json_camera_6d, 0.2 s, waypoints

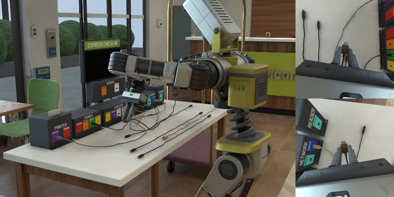R 171 -34 2310, 4 75 66, 100 2 -8, 20. L -95 90 1701, -33 93 -20, -74 -12 66, 20. Base. Camera 523, 0 -98 -20
{"right": {"position": [0.171, -0.034, 2.310], "rotation": [0.071, -0.659, 0.749, 0.997, 0.015, -0.081], "gripper": 0.020}, "left": {"position": [-0.095, 0.090, 1.701], "rotation": [-0.584, -0.359, -0.728, -0.744, -0.122, 0.657], "gripper": 0.020}, "base": [0.000, 0.000, 0.000]}

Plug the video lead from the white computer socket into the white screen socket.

{"right": {"position": [0.160, -0.051, 2.295], "rotation": [-0.039, -0.659, 0.751, 0.999, -0.009, 0.043], "gripper": 0.000}, "left": {"position": [-0.110, 0.066, 1.732], "rotation": [-0.681, -0.379, -0.627, -0.623, -0.151, 0.768], "gripper": 0.000}, "base": [0.000, 0.000, 0.000]}
